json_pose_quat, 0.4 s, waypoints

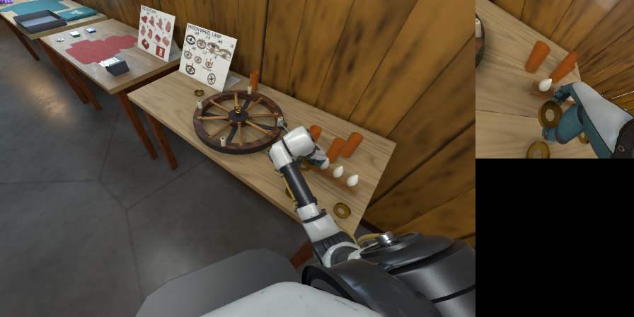R 405 -432 897, 0 0 -100, 17 -99 0, 53, tips 15 10 124, 24 78 125, 6 79 125, -10 40 60, -21 40 54. Base. Camera 66 -31 1503, 59 -21 -78, -34 -94 0
{"arm": {"position": [0.405, -0.432, 0.897], "rotation": [0.001, -0.997, -0.084, 0.000], "gripper": 0.053, "thumb": [0.015, 0.010, 0.124], "index": [0.024, 0.078, 0.125], "middle": [0.006, 0.079, 0.125], "ring": [-0.010, 0.040, 0.060], "little": [-0.021, 0.040, 0.054]}, "base": [0.000, 0.000, 0.000]}

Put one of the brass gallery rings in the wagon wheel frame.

{"arm": {"position": [0.471, -0.365, 0.927], "rotation": [0.002, -0.977, -0.213, 0.001], "gripper": 0.039, "thumb": [0.016, 0.026, 0.123], "index": [0.024, 0.070, 0.124], "middle": [0.006, 0.070, 0.123], "ring": [-0.010, 0.041, 0.057], "little": [-0.021, 0.041, 0.051]}}
